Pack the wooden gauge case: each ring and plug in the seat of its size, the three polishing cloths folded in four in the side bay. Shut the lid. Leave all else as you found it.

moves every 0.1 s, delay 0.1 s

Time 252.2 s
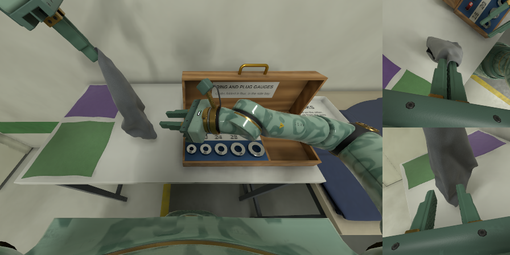C554 R479572309412535531533500594031e598569289 L445534321532594514540500409002e379523280 E500554

hold
hold
hold
hold
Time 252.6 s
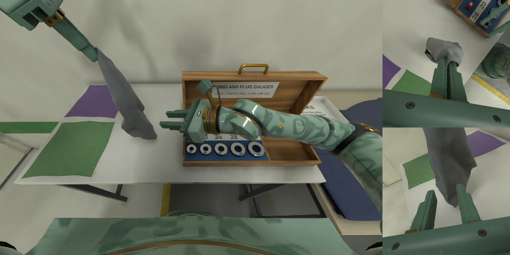C554 R479572309412535531533500594031e598569289 L445534321532594514540500409002e379523280 E500554

hold
hold
hold
hold
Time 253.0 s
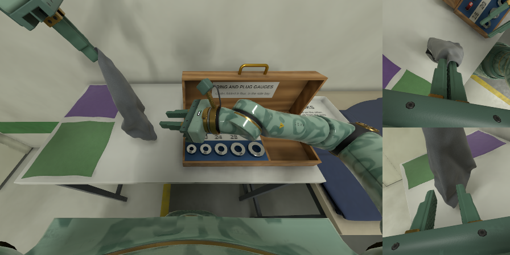C554 R479572309412535531533500594031e598569289 L445534321532594514540500409002e379523280 E500554

hold
hold
hold
hold
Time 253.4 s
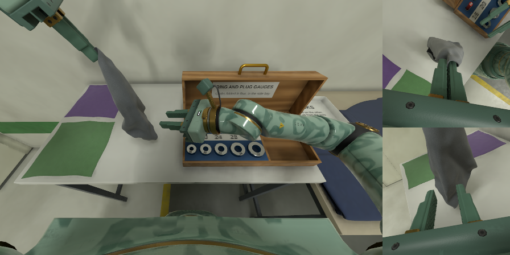C554 R479572309412535531533500594031e598569289 L445534321532594514540500409002e379523280 E500554

hold
hold
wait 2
L500499500500497501500
L500499500499493501500
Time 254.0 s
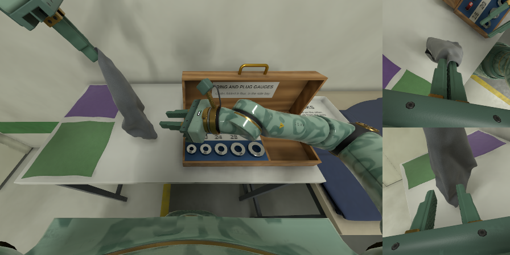C554 R479572309412535531533500594031e598569289 L445534322531594514542500409002e379523280 E500554

L500499500498488501500
L500500499498484501500
L501500500498483501500
L501499500497482501500
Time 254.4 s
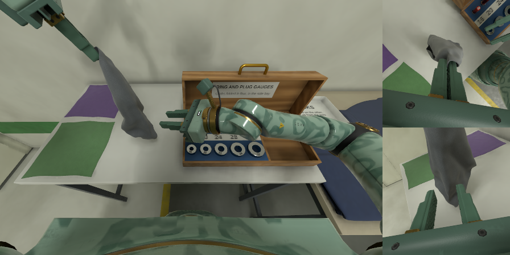C554 R479572309412535531533500594031e598569289 L445534322526595518560498420002e380522280 E500554

L500499500497481502500
L500499500498481502500
L500499500498482502500
L500499500498482501500
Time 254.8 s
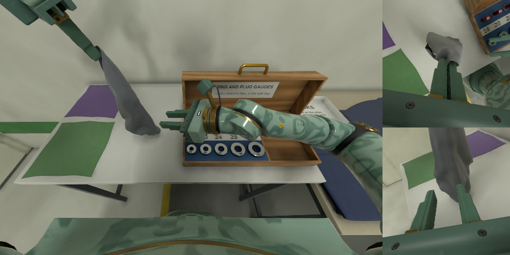C554 R479572309412535531533500594031e598569289 L445534322519596520580497440002e382520282 E500554

L500499499497481501500
L500499499497481502500
L500499499498481502500
L500499499498481501500
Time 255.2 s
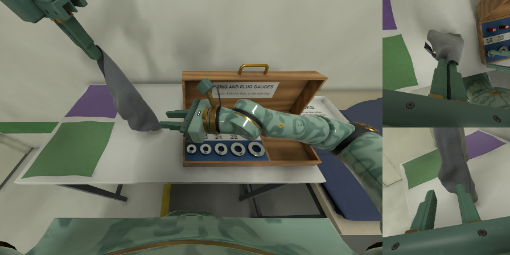C554 R479572309412535531533500594031e598569289 L445534322511597520593497464002e384517283 E500554

L500499500497481501500
L499499500497481501500
L500499499498482501500e503492500
L500499499498482501500
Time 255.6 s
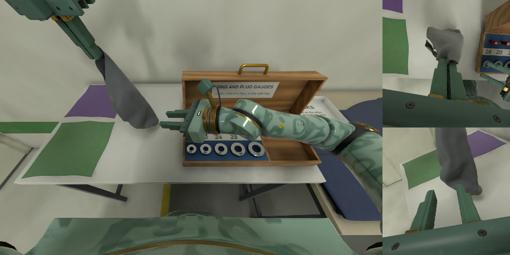C554 R479572309412535531533500594031e598569289 L445533322505598518600497491002e386515284 E500554

L500499499498481500500e504489499
L500499499498481500500
L500499499498481500500
L500499499498481500500e504492500
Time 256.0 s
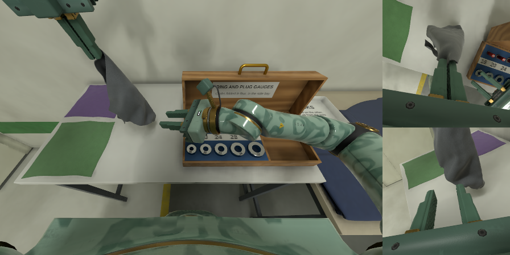C554 R479572309412535531533500594031e598569289 L445533322500599516598497520002e388511284 E500554

L500499499498482500500
L499498499498481499500
L499499499498481499500e503493499
L500500499498482499500
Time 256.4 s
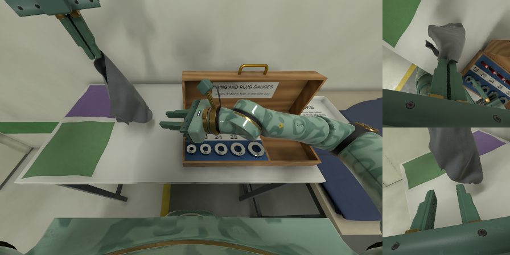C554 R479572310412535531533500594031e598569289 L445533322497599512589497546002e389509284 E500554

L501499499498481499500
L500499499498481499500
L500499499499481499500e502495499
L500499499499482499500
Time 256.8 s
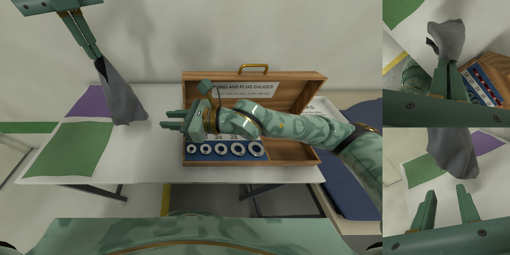C554 R479572309412535531533500594031e598569289 L445533321496600508572498569002e390507284 E500554

L500499499499481498500
L500499500499481498500e501500501
L500499500499481499500e501496499
L500499499498481499500
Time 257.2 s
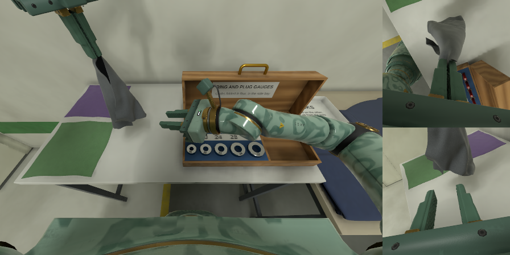C554 R479572310412535531533500594031e598569289 L445533321496600505550498586002e391506284 E500554

L500499499499482498500
L500500500499482498500
L500500500499481498500e500500500
L501499499499482499500
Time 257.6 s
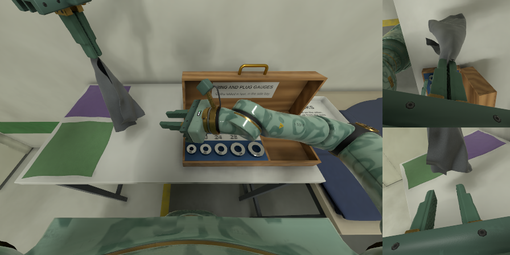C554 R479572310412535531533500594031e598570289 L445533322498600502524499597002e391507285 E500554

R501499499 L500499499499485499500
L500499499499488499500
L500500500499491499500
L500499500500493499500
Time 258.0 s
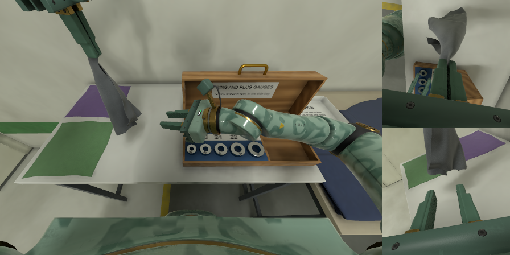C554 R479572310412535531533500594031e598569289 L445533322499600500506500600002e391508285 E500554

hold
L500499499
hold
hold
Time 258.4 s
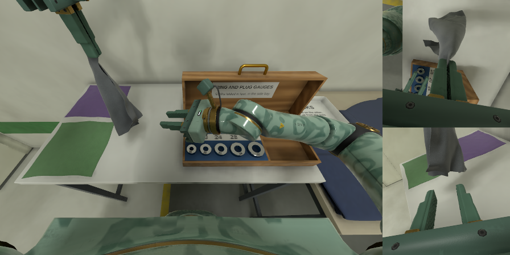C554 R479572310412535531533500594031e598569289 L445533322500600500503500600002e391508285 E500554

hold
hold
hold
hold
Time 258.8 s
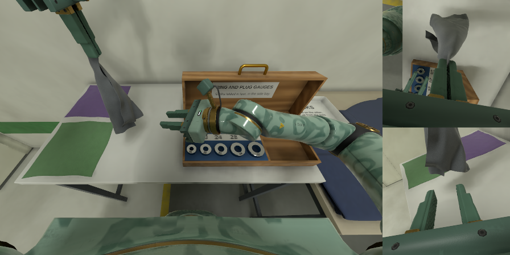C554 R479572310412535531533500594031e598569289 L445533322500600500503500600002e391508285 E500554

hold
hold
hold
hold
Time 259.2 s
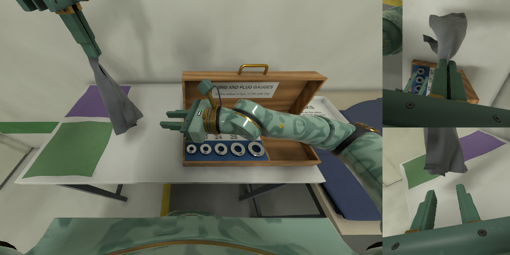C554 R479572310412535531533500594031e598569289 L445533322500600500503500600002e391508285 E500554

hold
hold
hold
hold
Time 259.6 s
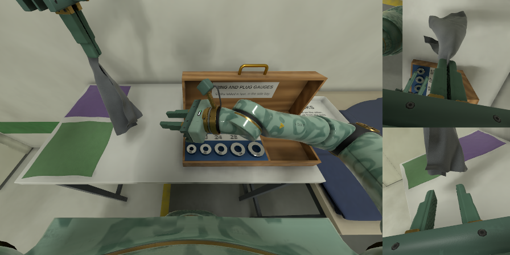C554 R479572310412535531533500594031e598569289 L445533322500600500503500600002e391508285 E500554

hold
hold
hold
hold
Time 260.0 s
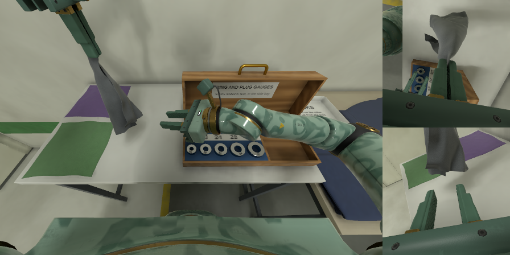C554 R479572310412535531533500594031e598569289 L445533322500600500503500600002e391508285 E500554

hold
hold
hold
hold
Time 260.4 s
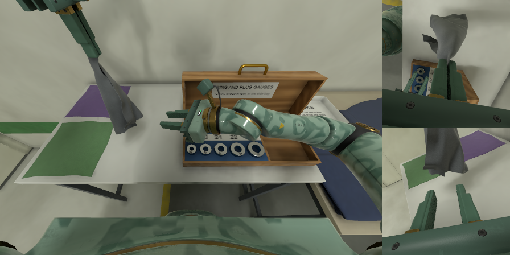C554 R479572310412535531533500594031e598569289 L445533322500600500503500600002e391508285 E500554

hold
hold
hold
hold
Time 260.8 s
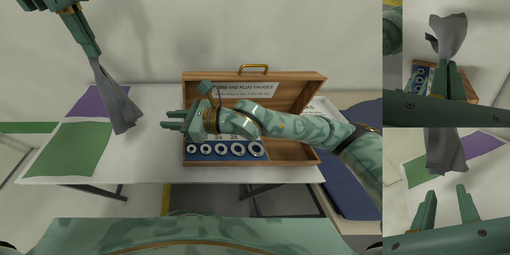C554 R479572310412535531533500594031e598569289 L445533322500600500503500600002e391508285 E500554

hold
hold
hold
hold
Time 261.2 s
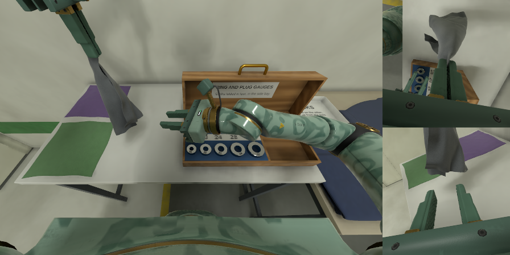C554 R479572310412535531533500594031e598569289 L445533322500600500503500600002e391508285 E500554

hold
hold
hold
hold
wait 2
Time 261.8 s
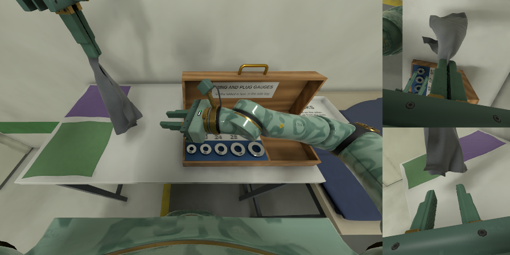C554 R479572310412535531533500594031e598569289 L445533322500600500503500600002e391508285 E500554

hold
hold
hold
hold
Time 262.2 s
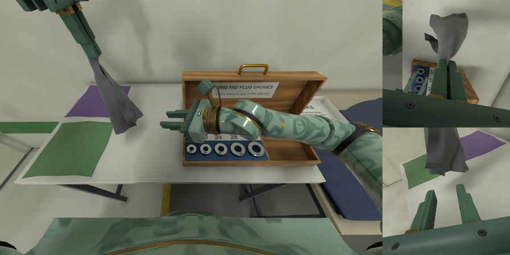C554 R479572310412535531533500594031e598569289 L445533322500600500503500600002e391508285 E500554

hold
hold
L500500499500501500500
L500500499500503500500
L500499500500505500500
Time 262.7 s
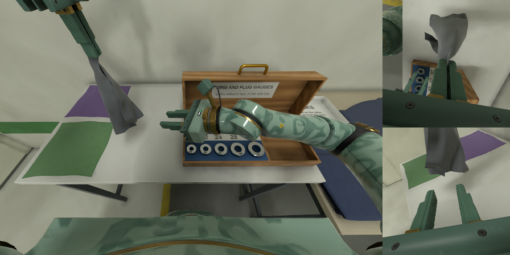C554 R479572310412535531533500594031e598569289 L445533321500600500504500600002e390508285 E500554

L500499500500508500500
L501499499500510500500
L500500499500512500500
L500500499500514500500
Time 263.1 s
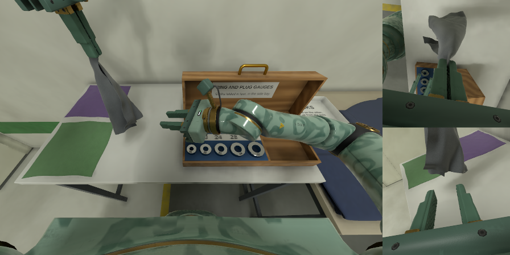C554 R479572310412535531533500594031e598569289 L445533322500600500517500599002e391507285 E500554

L500500499500516500500
L500499500500518500500
L500499500500520500500
L500499499500522500500
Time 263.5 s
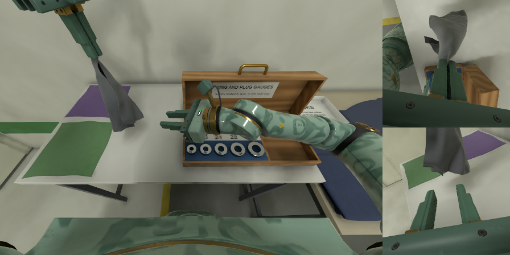C554 R479572310412535531533500594031e598569289 L445533322500600500540500591002e390506284 E500554

L500500499500523500500
L500499499500524500500
L500499500500525500500
L500499499499527500500
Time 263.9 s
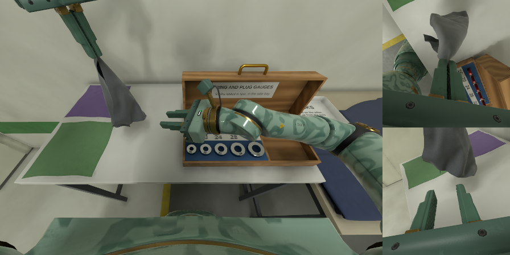C554 R479572310412535531533500594031e598569289 L445533322500600501569500572002e390504283 E500554

L500500499499528500500
L500500500500529500500
L500499500500529500500
L500499499500531500500
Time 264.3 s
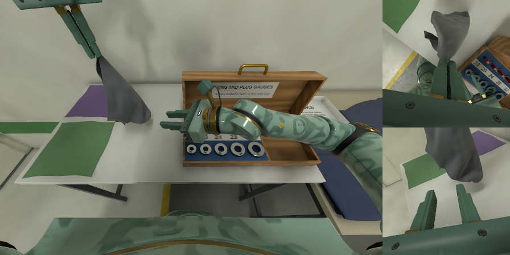C554 R479572310412535531533500594031e598569289 L445533322500600500593500538002e390503282 E500554

L500499499500532500500
L500500499500532500500
L500500500500532500500
L500499500500534500500
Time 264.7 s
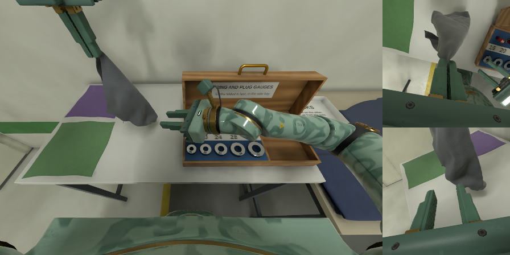C554 R479572310412535531533500594031e598569289 L445533322500600500600500491002e390501281 E500554

L500499499500534500500
L500499499500534500500
L500500499499533500500
L500500500499534500500
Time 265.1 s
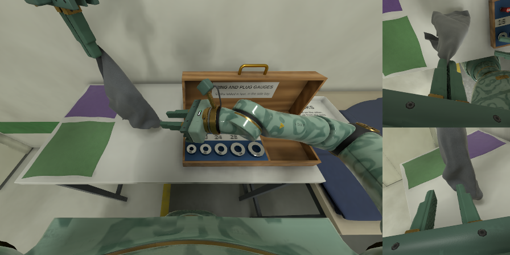C554 R479572310412535531533500594031e598569289 L445533321500600500583500444002e391499280 E500554

L500499500500534500500
L500499499500534500500
L500499499500534500500
L500499499500533500500
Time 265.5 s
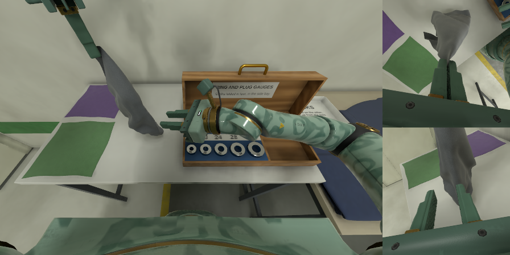C554 R479572310412535531533500594031e598569289 L445533322500600500546500411002e391498279 E500554

L500500499499533500500
L500500500499532500500
L500499500500532500500
L500499499500531500500
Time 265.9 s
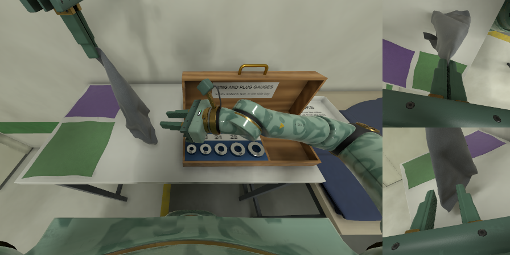C554 R479572310412535531533500594031e598569289 L445533322500600500499500400002e391497278 E500554

L500499499499531500500
L500500500499530500500
L500500500500529500500
L500500499500527500500
